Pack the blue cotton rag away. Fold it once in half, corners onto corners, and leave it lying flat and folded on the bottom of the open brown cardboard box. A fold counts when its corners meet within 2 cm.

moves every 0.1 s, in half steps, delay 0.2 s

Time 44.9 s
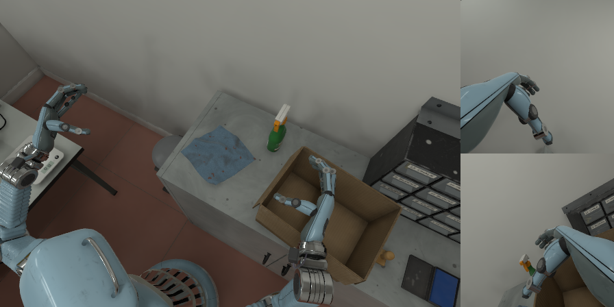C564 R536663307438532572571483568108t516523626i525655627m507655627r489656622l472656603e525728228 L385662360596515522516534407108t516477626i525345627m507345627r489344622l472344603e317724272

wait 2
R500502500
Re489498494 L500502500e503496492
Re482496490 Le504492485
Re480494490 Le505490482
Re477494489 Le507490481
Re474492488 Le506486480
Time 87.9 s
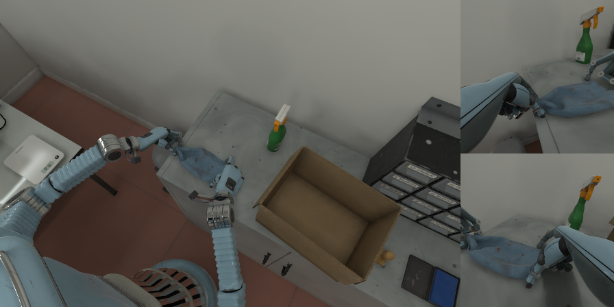C564 R482729337456586524548500588052t516538627i516645626m507568581r491562571l479561562e495713221 L441729362542587473445500416000t518429627i517399626m507428568r491438559l479438552e341697297

Rt500506501i500488503m500499496r500500497l501500497 Lt497498499i500502500m500500505r500500504l501501504
R500504500t500508501i500483503r500500496 Lt498498500m500500505r500500504l501500503
Ri500487502m500499496r499500496l501500496 Lm500500504l501500503
Ri500492500m500499496r499500496l501500497 Lm500500504r500500503
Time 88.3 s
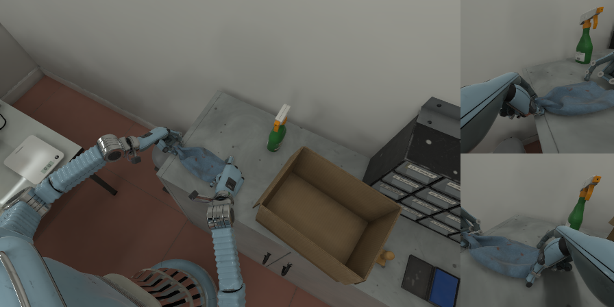C564 R482729337456586525548500588048t517541627i516643627m507569581r491563570l480561561e495713221 L441729362542587472445500416000t518425626i517398627m507432573r491437565l479439557e341697297

Rt500504500i500495500m500499496r499500496l501500497 Lm500500504l501500502
Rt499503500i499497500m500499496r500500496l500500497 Lm500500504
Rm501499496r500500496l500500497 Lr500500501
Ri499499500m501499496r500501497l500500497 Lm500501504
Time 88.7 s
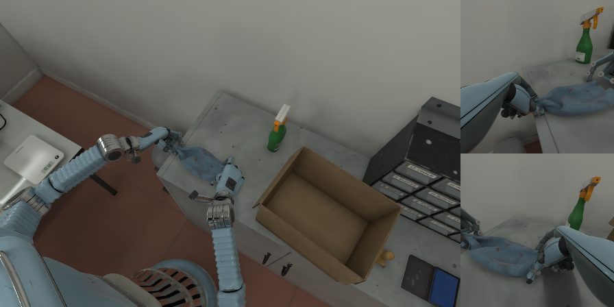C564 R482729337456586525548499588038t517547628i517633628m507569577r491562566l480561557e495713221 L441729362542587472445500416000t518425626i517399627m507431575r491437568l479439560e341697297

R499504498r499501499l500500499 Lt498500500i500499501m500500502
R499500498t499496499i499503500m500499500r500500502l501500502 L498498501t498512503i499487503m500500503r500500501l501500501
R499494498t499489499i499508500m500500504r500501505l500501504e509496505 L498494501t498528503i497468502m500499503r500500502l501500502
R500492500t500486499i500511500m500499505r500500504l501499507 L500494500t499538500i498461500r500500502
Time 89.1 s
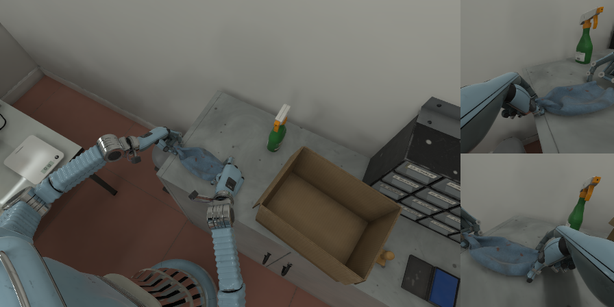C564 R482729337456586525548499588036t517548628i517633628m507569575r491562562l479562554e495713221 L441729362542587472445500416000t518425626i517398627m507431575r491437569l479439561e341697297

R500492500m500500505r500500503l501499506 L500496500t500528499i500464497m500500502
R502490499t500494499m500501503r500500503 Lt500515498i502475495m500501503
R500488500m500501502r500500503l501500502 L500496500i501493498m500501503
R500486500r500500503 L502494499t500503498i501502500
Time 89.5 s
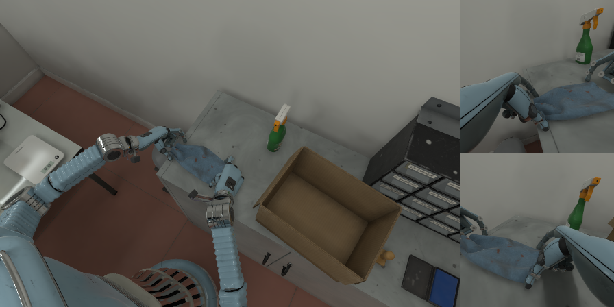C564 R482728337456586524548501588053t517536627i516643628m507568579r491562567l479561560e496713222 L440728362542587472445499416048t516459629i515359629m507430578r491437571l480439562e341697297

R500484500r500500503 L500494500i500506501
R500484500r499501502 L500494500
R500482500 L499492498
R500482500 L499486498
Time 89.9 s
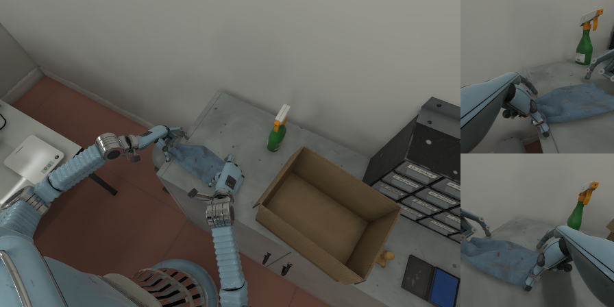C564 R482725337456586524548501588057t517533627i516644628m507569581r491562570l479561563e497712223 L441727362542587472445500416057t516465627i516353627m507431581r491437571l480439562e341697298

R499482498 L500480500t500493501i500509501
R500482500 L502474499t500489501i500513500
R502482499 L502470499i500512500
R502484499 L500468500t500489500i500512500
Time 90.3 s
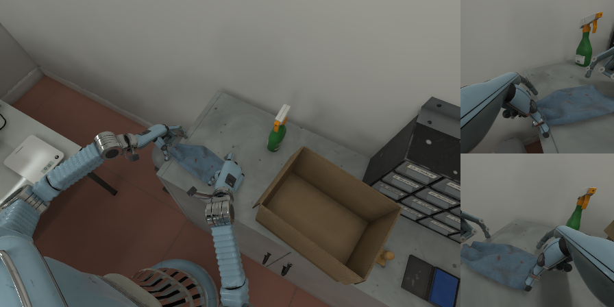C564 R482721337456586524548500588057t517533627i516644628m507569581r490563571l479561563e497711224 L440724362542587473445500416055t516465627i516357627m507431581r491437571l480439562e340696298

R500488500 L500472500t500488500i500512500
L499484498t500488500i500512500
R499496498 Lt500488499i500505500
R499498498 Lt500495500i500505500
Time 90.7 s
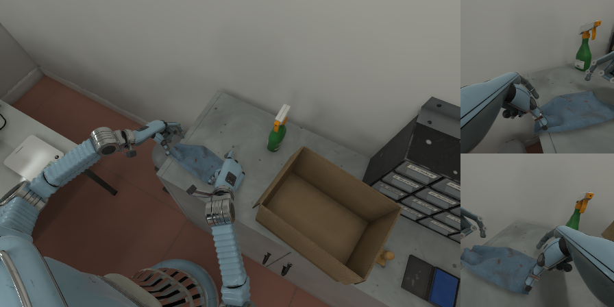C564 R482717337456586524548501588057t517533627i516644628m507569581r490563571l479561563e498711225 L440718362542587473446500416033t516451628i516374627m507431582r491437571l480439562e340693300

Lt499495499
Lt499499500m500501499
L497506499506498499500t499495499i500504500m500501500
R500500500 L491514500516494497500t499499500i500502500
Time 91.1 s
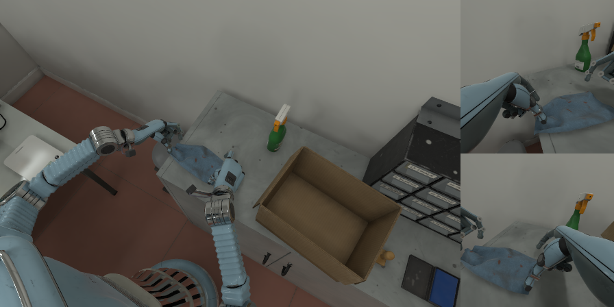C564 R482717337456586524548501588057t517533627i516644628m507569581r490563571l479561563e498711225 L440717362542587472445500416020t517442628i516382627m507430582r491437571l480439562e340693300

L489522496521494493500t499498500i500503500m500502497r500500498l500500498
L492524493522496490500i500501500m500501500r500500501l501500500
L495526494516498491500t499497500i500503500m500501498r500500499l501500499
L498524496508500494500t499496499i500502500m501500500r500500501l501500501
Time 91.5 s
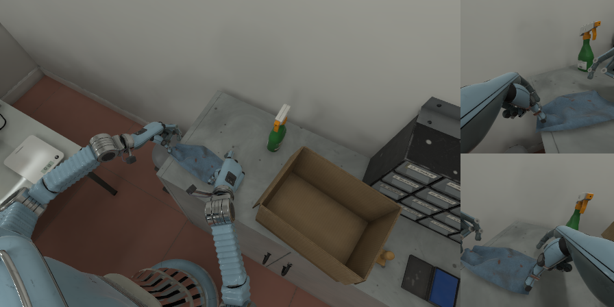C564 R482717337456586524548501588057t517533627i516644628m507569581r490563571l479561563e498711225 L439720362545588482448509415016t517440627i516385627m507430581r491437571l479439562e338697295

L497520495505500497500
L496516491t499501500
L494514487496500502500m500501500
L495514489491500504500t499501500i500499500
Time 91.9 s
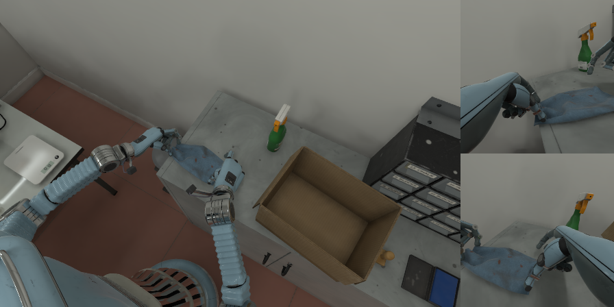C564 R482717337456586524548501588057t517533627i516644628m507569581r490563571l479561563e498711225 L439724362549587490449519416013t517438627i516387627m507430581r491437571l480439562e338701288

L497512493486500509500t499501500i500496500
L497510495480500514500
L497508495480500514500t499504500i500494500e502476532
L496506495486500509500t498505500e498484521
